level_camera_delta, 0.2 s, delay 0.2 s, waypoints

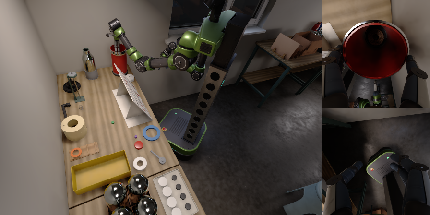R 124 1004 1435, 0 100 0, 92 0 40, 64, tips 0 -41 146, 12 40 147, -12 40 147. L -284 794 1355, 0 100 1, -9 -1 100, 126, tips 0 78 144, 12 -78 144, -12 -78 144. Base. Camera 1041, 8 74 67, 99 -11 0

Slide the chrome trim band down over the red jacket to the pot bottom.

R500500500500499499501t500500500i500501500m500500500 L499502500499500500498t500489504i500508503m500507503 B500500500
